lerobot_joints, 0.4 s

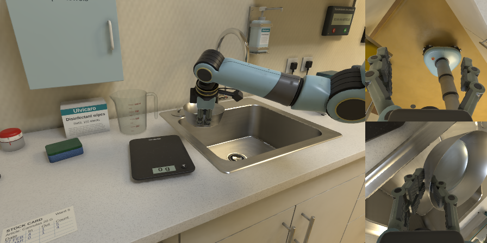R joints 19 22 82 -6 -91 -22, 505 -504 74, 16 -46 -87, 24 -84 49, 5. L joints 52 0 60 0 -112 0, 614 241 194, 0 0 -100, 0 -100 0, 104. Torso joints 633. Camera 346 181 376, 29 -87 -40, -95 -32 0
{"right_j1.pos": 19.3, "right_j2.pos": 22.1, "right_j3.pos": 82.5, "right_j4.pos": -5.8, "right_j5.pos": -90.5, "right_j6.pos": -22.0, "right_grip.pos": 4, "left_j1.pos": 51.5, "left_j2.pos": 0.0, "left_j3.pos": 60.2, "left_j4.pos": 0.0, "left_j5.pos": -111.6, "left_j6.pos": 0.0, "left_grip.pos": 100, "t1.pos": 633.2}

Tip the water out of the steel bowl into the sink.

{"right_j1.pos": 21.2, "right_j2.pos": 28.2, "right_j3.pos": 68.0, "right_j4.pos": -3.2, "right_j5.pos": -83.3, "right_j6.pos": -3.8, "right_grip.pos": 0, "left_j1.pos": 51.5, "left_j2.pos": 0.0, "left_j3.pos": 60.3, "left_j4.pos": 0.1, "left_j5.pos": -111.6, "left_j6.pos": 0.0, "left_grip.pos": 100, "t1.pos": 633.2}
